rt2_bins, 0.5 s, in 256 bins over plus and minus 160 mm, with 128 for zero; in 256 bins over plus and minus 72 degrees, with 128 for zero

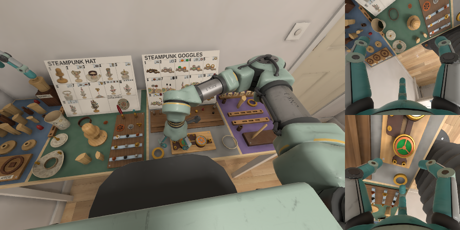R 340 -56 885, 0 0 -100, -97 26 0, 84, tips 0 -56 147, 41 24 147, -41 23 147. L 451 419 1183, 0 0 -100, 0 -100 0, 142, tips 0 82 147, 71 -41 147, -71 -41 147. Base. Head -8 52. Camera 100 -9 1386, 61 -9 -79, -14 -99 0

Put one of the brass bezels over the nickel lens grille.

0 120 169 119 128 128 133 147 128 135 128 123 125 127 133 126 127 128 128 128 128 128 128 0 128 128 128 128 128 128 128 128 128 128 128 128 128 128
